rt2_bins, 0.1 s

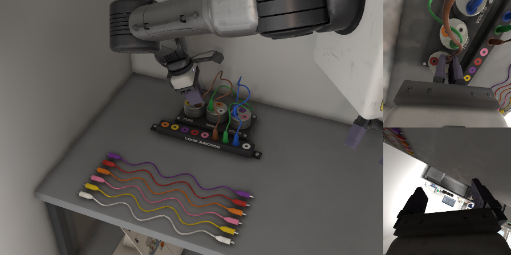R 126 -68 983, -36 61 -71, -31 -79 -52, 94. L 516 220 914, -15 -35 -93, -91 41 0, 11. Base. Camera -582 568 1827, 71 -22 -66, -29 -96 0

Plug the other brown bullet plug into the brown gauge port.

0 128 128 128 128 128 128 0 129 130 128 128 128 128 255 128 128 128
